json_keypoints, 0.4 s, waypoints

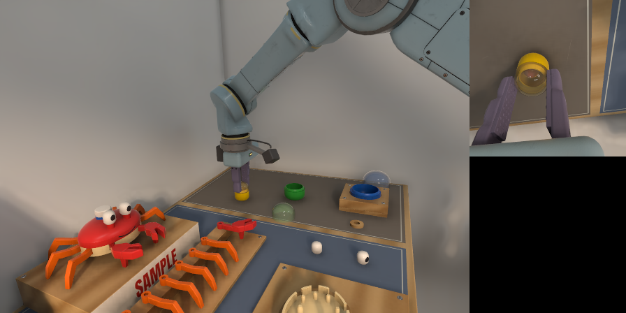R 645 -167 39, 0 0 -100, 0 100 0, 32. Camera 347 394 303, 45 -84 -29, -89 -46 -6
{"arm": {"points": [645.3, -167.2, 159.0, 645.3, -193.1, 38.9, 645.4, -140.6, 39.1]}}

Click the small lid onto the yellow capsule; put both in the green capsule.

{"arm": {"points": [644.7, -165.8, 143.4, 644.7, -187.2, 23.4, 644.7, -144.3, 23.4]}}
